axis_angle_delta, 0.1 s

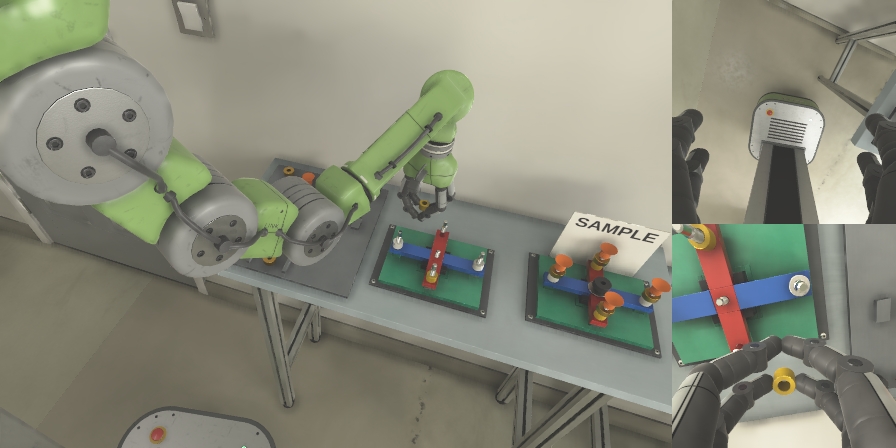R 467 -510 103, 1 0 -100, 35 94 1, 0, tips 18 -8 146, 18 5 146, -18 16 146, -18 -16 146. L 416 94 168, 0 0 -100, 17 -98 0, 126, tips 18 74 147, 18 -74 147, -18 -74 147, -18 74 147. Base. Camera -157 -431 721, 67 10 -74, 15 -99 0

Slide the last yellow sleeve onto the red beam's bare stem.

right position: -2.2 -3.9 1.2; rotation: -0.46 0.88 -0.03 0.4; thumb: 0.0 0.2 -0.1; index: 0.0 -0.4 -0.1; middle: 0.0 -0.5 -0.2; ring: 0.0 0.4 -0.1
left position: 0.0 0.0 0.0
base: 0.0 0.0 0.0
